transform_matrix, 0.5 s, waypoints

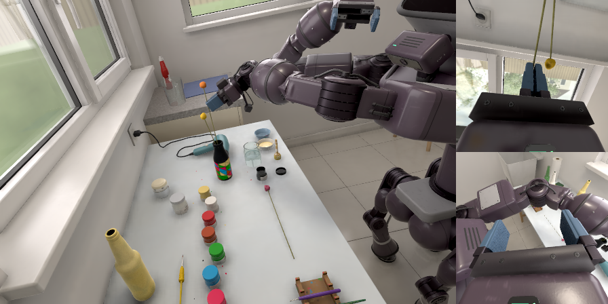R 467 -69 510, 43 85 -28, 90 -40 18, 94. L 903 -184 316, 89 -2 -45, 3 100 1, 2. Camera 895 696 648, -1 -85 -52, -98 12 -17
right matrix: -0.039 0.900 0.435 0.467 0.332 -0.399 0.855 -0.069 0.942 0.178 -0.283 0.510; gripper: 0.094
left matrix: -0.449 0.028 0.893 0.903 0.024 1.000 -0.019 -0.184 -0.893 0.013 -0.450 0.316; gripper: 0.002

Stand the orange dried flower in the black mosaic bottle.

right matrix: -0.040 0.900 0.435 0.467 0.331 -0.398 0.855 -0.069 0.943 0.178 -0.282 0.510
left matrix: -0.526 0.030 0.850 0.911 0.075 0.997 0.011 -0.190 -0.847 0.069 -0.527 0.236; gripper: 0.000
